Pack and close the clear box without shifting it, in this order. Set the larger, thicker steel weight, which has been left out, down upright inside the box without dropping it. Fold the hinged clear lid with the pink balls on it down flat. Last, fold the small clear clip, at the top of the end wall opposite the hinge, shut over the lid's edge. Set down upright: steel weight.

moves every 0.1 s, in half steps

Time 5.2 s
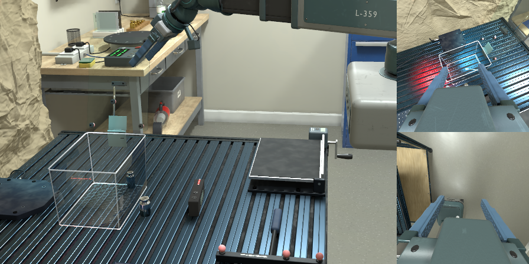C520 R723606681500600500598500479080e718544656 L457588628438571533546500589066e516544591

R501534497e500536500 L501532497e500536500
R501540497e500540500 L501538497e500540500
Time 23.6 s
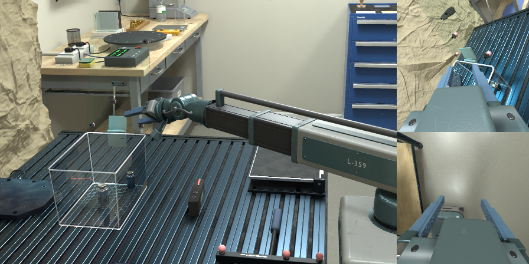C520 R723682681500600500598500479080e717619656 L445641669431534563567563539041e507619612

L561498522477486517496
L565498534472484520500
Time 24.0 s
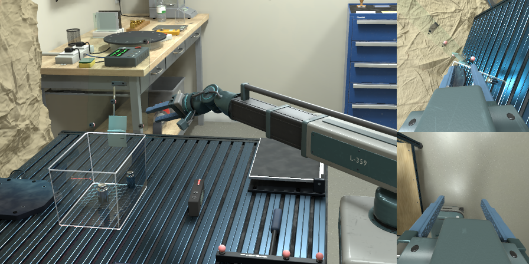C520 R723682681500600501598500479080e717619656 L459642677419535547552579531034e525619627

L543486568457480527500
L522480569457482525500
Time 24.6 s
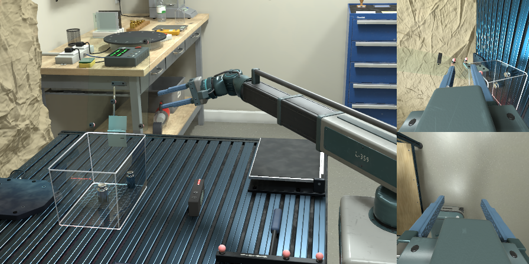C520 R723682681500600500598500479080e717619656 L462635698404524515524597495034e533619666

L438452523465488523500
L435454509470490521500
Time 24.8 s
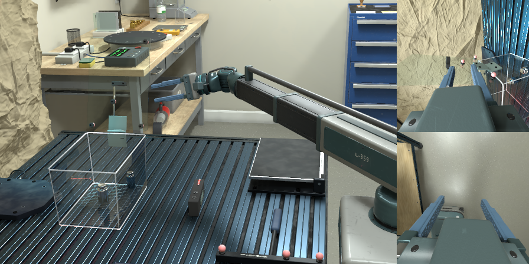C520 R723682681500600500598500479080e717619656 L455631701402517508516597483034e528619674

L441458501475492518500
L448462498481494516500
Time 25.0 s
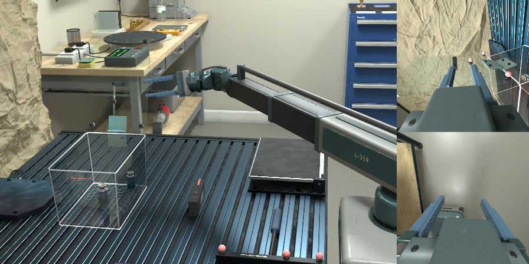C520 R723682681500600501598500479080e718619656 L448627702401511503510596474034e523619677

L458468496484494512500
L476478496490496507500
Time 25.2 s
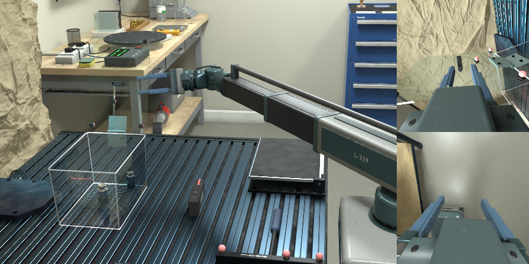C520 R723682681500600501598500479080e718619656 L444624701400507501506594468034e519619679

hold
L500492496
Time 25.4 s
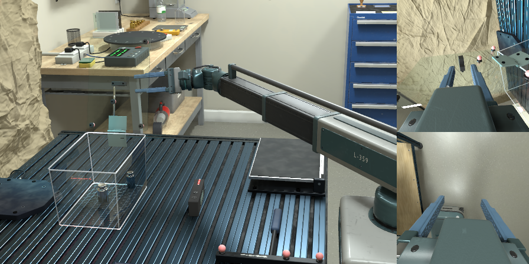C520 R723682681500600500598500479080e717619656 L442623702400505500505594466034e518619679

hold
L501494497500500500497
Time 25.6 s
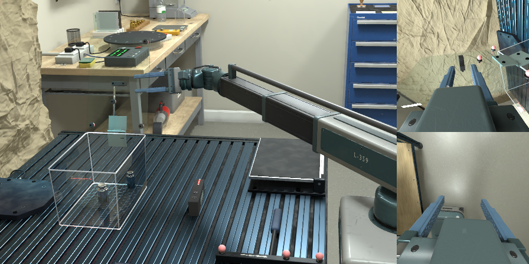C520 R723682681500600500598500479080e717619656 L442623701400505500505594466034e518619679

L486494498
L468494498
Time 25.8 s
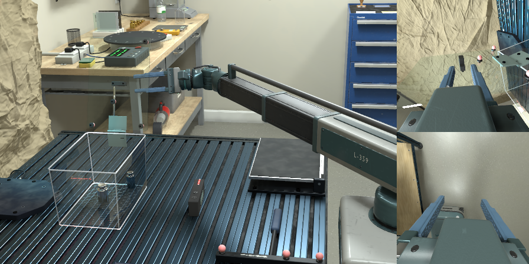C520 R723682681500600500598500479080e717619656 L441623701400505500505594466034e517619679

L457494498500500500497
L455494499500500500497
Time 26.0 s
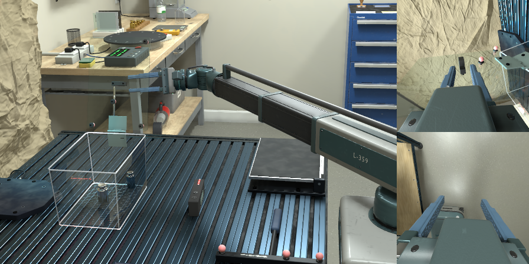C520 R723682681500600500598500479080e717619656 L436623701400505500505594466031e512619680

L460494499
L466496498
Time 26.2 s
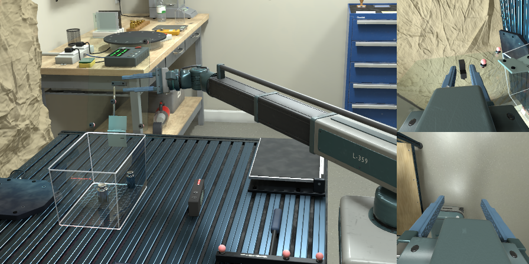C520 R723682681500600500598500479080e717619656 L432623702400505500505594466028e508619680

L479496499
L495494498
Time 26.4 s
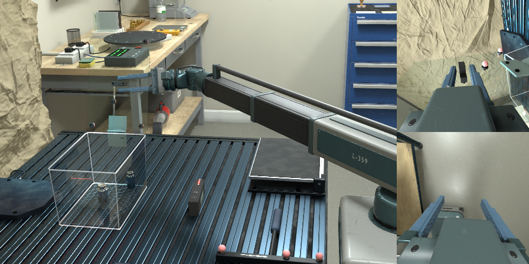C520 R723682681500600500598500479080e718619656 L429623702400505500505594466028e506619680

hold
L503494496502500499497
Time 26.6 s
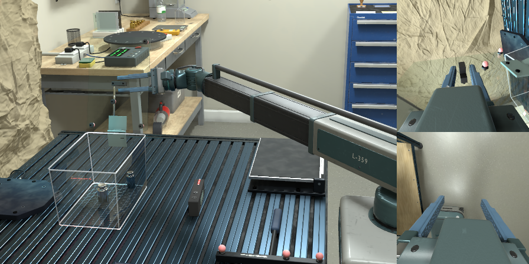C520 R723682681500600500598500479080e717619656 L429623702400505500505594466028e506619680

L501494497502500499497
L501494497500500500500
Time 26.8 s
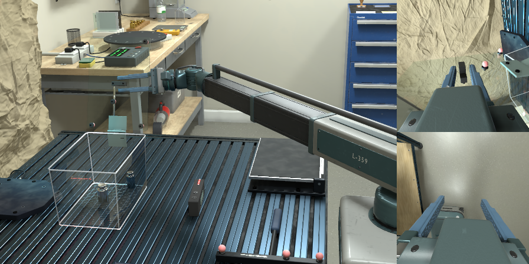C520 R723682681500600500598500479080e717619656 L429623701400505500505594467026e506619680

L503494496500500500497
L504494498500500500497
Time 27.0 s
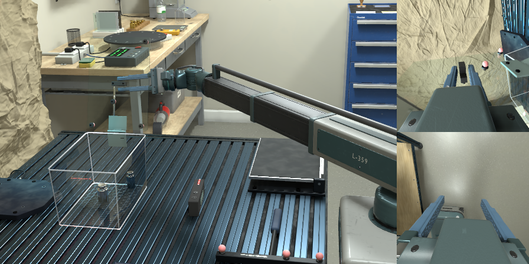C520 R723682681500600500598500479080e717619656 L429623701400505500505594467023e506619680

L502494499500500500497
L501494497500500500497
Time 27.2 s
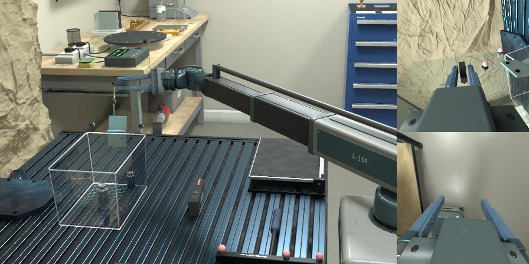C520 R723682681500600500598500479080e717619656 L429623702400505500505594466020e506619680

L501494497500500500497
L501494497500500500497
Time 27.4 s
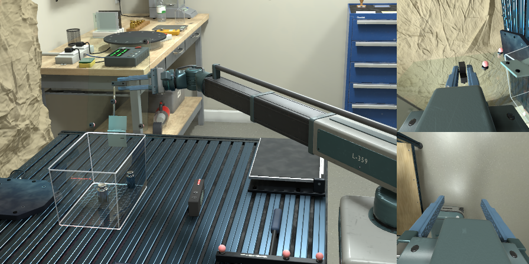C520 R723682681500600500598500479080e717619656 L429623701400505500505594466017e506619680

L501496497500500500497
L503496496500500500497
L503496496500500500497
L501492493504500500497
